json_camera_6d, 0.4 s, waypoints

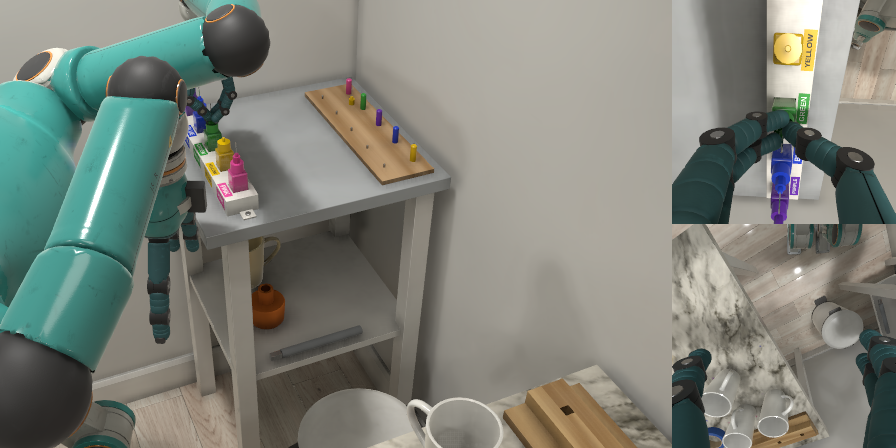R -183 64 914, -2 80 61, 0 -61 80, 126, tips 0 -75 146, 12 74 147, -12 74 147. L -226 -202 1485, -1 79 62, -91 25 -32, 0, tips 0 7 145, 12 -4 145, -12 -8 145. Base. Camera 847, 2 -80 -60
{"right": {"position": [-0.183, 0.064, 0.914], "rotation": [-1.000, -0.017, -0.008, 0.004, -0.605, 0.796], "gripper": 0.126, "thumb": [0.000, -0.075, 0.146], "index": [0.012, 0.074, 0.147], "middle": [-0.012, 0.074, 0.147]}, "left": {"position": [-0.226, -0.202, 1.485], "rotation": [0.406, 0.565, -0.718, -0.914, 0.246, -0.323], "gripper": 0.000, "thumb": [0.000, 0.007, 0.145], "index": [0.012, -0.004, 0.145], "middle": [-0.012, -0.008, 0.145]}, "base": [0.000, 0.000, 0.000]}

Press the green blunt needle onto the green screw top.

{"right": {"position": [-0.182, 0.063, 0.915], "rotation": [-1.000, -0.017, -0.009, 0.003, -0.604, 0.797], "gripper": 0.126, "thumb": [0.000, -0.075, 0.146], "index": [0.012, 0.074, 0.147], "middle": [-0.012, 0.074, 0.147]}, "left": {"position": [-0.227, -0.202, 1.483], "rotation": [0.410, 0.550, -0.727, -0.912, 0.235, -0.337], "gripper": 0.000, "thumb": [0.000, 0.003, 0.144], "index": [0.012, -0.003, 0.145], "middle": [-0.012, -0.002, 0.145]}, "base": [0.000, 0.000, 0.000]}
